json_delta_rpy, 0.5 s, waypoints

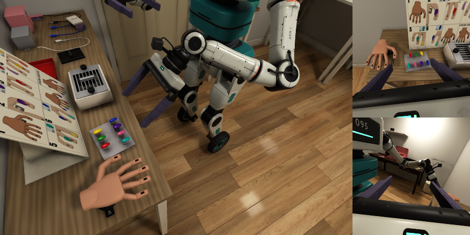R 393 -64 308, -20 97 -13, 97 21 9, 128. L 610 220 159, 72 -13 -68, -9 -99 9, 128. Base. Camera 755 608 598, -40 -49 -77, -80 60 3

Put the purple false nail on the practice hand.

{"right": {"position": {"x": 0.0, "y": -0.2, "z": 0.0}, "rotation": {"roll": 0.1, "pitch": 0.0, "yaw": 0.0}}, "left": {"position": {"x": 68.6, "y": -50.9, "z": -54.4}, "rotation": {"roll": 5.8, "pitch": 7.1, "yaw": 4.9}}, "base": {"forward": 0.0, "left": -0.1, "turn_left": 0.0}}
